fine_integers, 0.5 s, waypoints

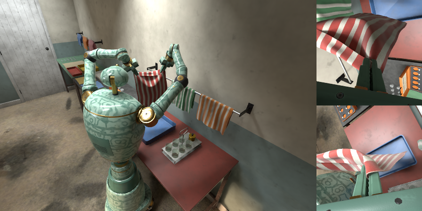R 499 -109 601, -1 46 -89, 75 -59 -31, 2. L 358 42 601, 55 -14 -82, -50 73 -46, 2. Base. Camera -636 -635 1084, 75 36 -55, 45 -89 2
49886,-10940,60120,-24534,-11073,-2531,199,35793,4217,60114,-8925,24480,-4629,197,0,0,0

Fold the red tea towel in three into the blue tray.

52781,-9334,53913,-24799,-14731,-1640,0,35658,1389,53844,-13301,24134,-2929,0,-6,-25,0
